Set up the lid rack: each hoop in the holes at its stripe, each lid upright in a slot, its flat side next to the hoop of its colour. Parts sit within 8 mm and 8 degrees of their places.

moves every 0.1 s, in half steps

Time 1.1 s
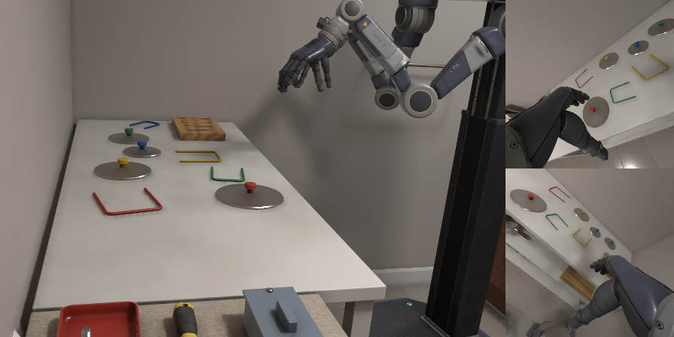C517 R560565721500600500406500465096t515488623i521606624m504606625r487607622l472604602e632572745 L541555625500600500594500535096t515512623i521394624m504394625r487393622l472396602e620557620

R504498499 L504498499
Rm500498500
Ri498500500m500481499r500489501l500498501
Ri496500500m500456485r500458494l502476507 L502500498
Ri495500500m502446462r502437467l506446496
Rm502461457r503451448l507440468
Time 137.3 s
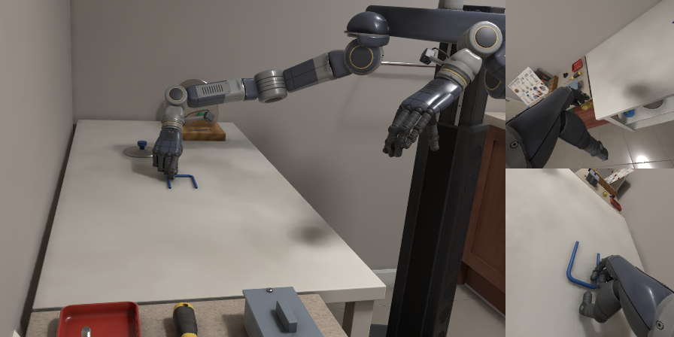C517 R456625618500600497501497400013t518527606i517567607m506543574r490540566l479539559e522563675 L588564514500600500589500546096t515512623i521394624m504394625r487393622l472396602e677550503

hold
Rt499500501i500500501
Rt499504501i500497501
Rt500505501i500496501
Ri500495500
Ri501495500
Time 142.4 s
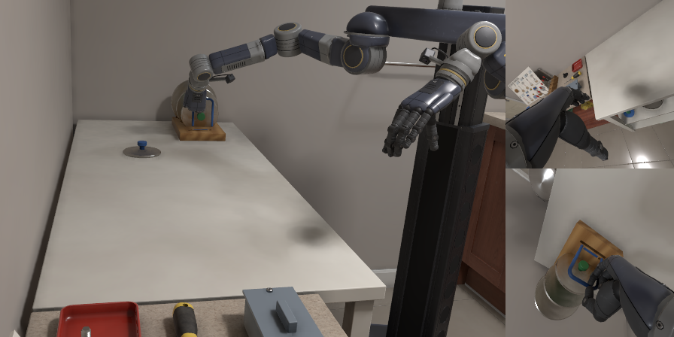C517 R460588738481509598500600490000t518537605i519553608m506545563r490543556l478542551e536528705 L587564514500600500589500546096t515512623i521394624m504394625r487393622l472396602e677550503

R496512533
R499506516
R503500504
hold
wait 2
R502500500
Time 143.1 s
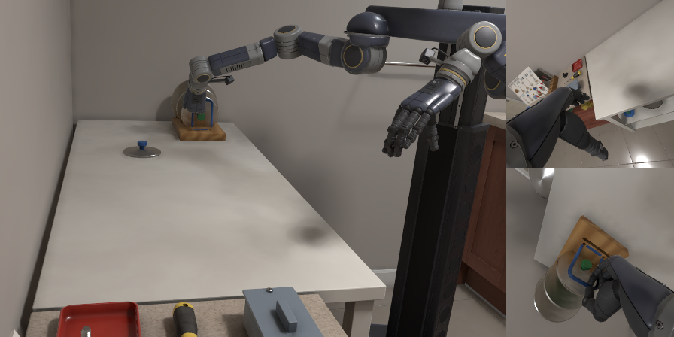C517 R459590741481510598500600490000t518537605i519553608m506545563r490543556l478542551e536530705 L587564514500600500589500546096t515512623i521394624m504394625r487393622l472396602e677550503

R502502500500500502500
R500504498t501515492i504482485
R500506498500498502500
R502506498
R504506499
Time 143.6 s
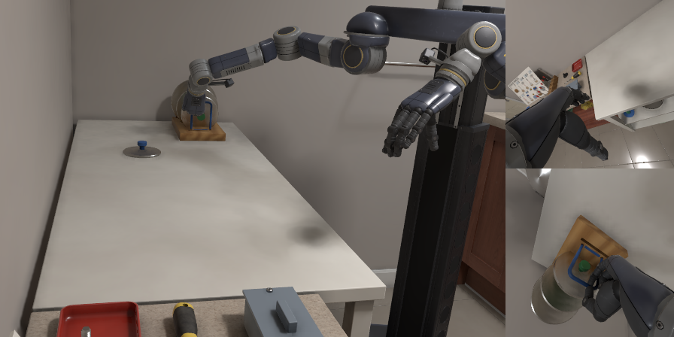C517 R459592740480509597498600490000t518537605i519553608m506545563r490543556l478542551e536531705 L587564514500600500589500546096t515512623i521394624m504394625r487393622l472396602e677550503

R504506501
R502508502
R502508500
R502508500
R504508499
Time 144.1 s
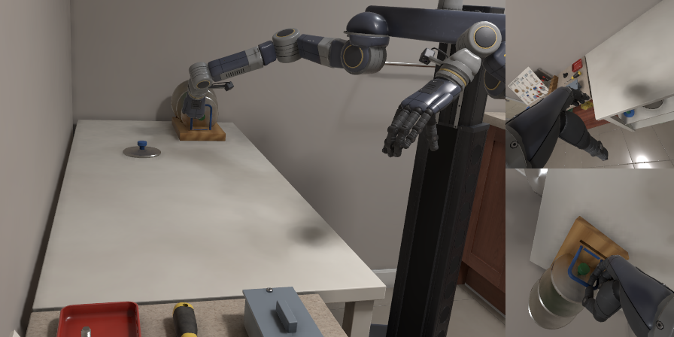C517 R459595741480509598498600490000t518537605i519553608m506545563r490543556l478542551e535533705 L587564514500600500589500546096t515512623i521394624m504394625r487393622l472396602e677550503

R504508499
R502506500
R502506500
R502508500
R502508500
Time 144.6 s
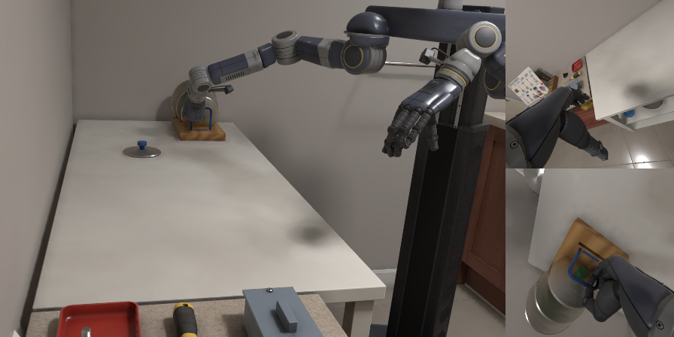C517 R459597740480509597498600490000t518537605i519553608m506545563r490543556l478542551e535535704 L587564514500600500589500546096t515512623i521394624m504394625r487393622l472396602e677550503

R504506499
hold
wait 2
Rt501512495i503486489
Rt500504499i501495497
Rt500499500i500501500
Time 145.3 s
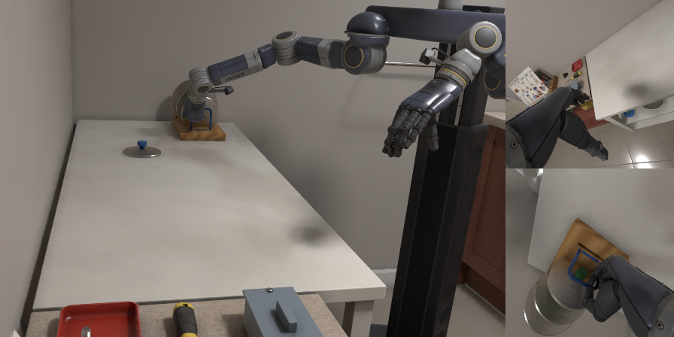C517 R459598740480509597498600490000t518537606i519553608m506545563r490543556l478542551e535535704 L587564514500600500589500546096t515512623i521394624m504394625r487393622l472396602e677550503

Rt500498500i500502500
Rt500497501i499503500
Rt500496501i499505500
Rt500492500i499510500m500499505r500498503l501498502
Rt500495500m500500506r500499503l500499503
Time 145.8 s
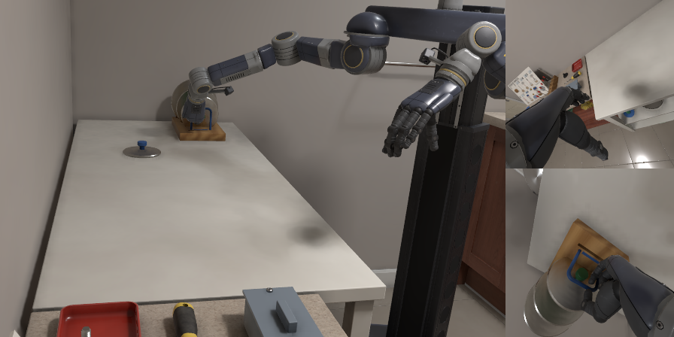C517 R459598740480509597499600490006t518530607i518560608m506544564r490543557l478541551e535535704 L587564514500600500589500546096t515512623i521394624m504394625r487393622l472396602e677550503

Rt500499500m500500506r500498506l500498505
Rm500500506r500500504
R504496497m500499505r500500504l500500502
R506496480r500500502l501500502
R511494461r500500502e497484496
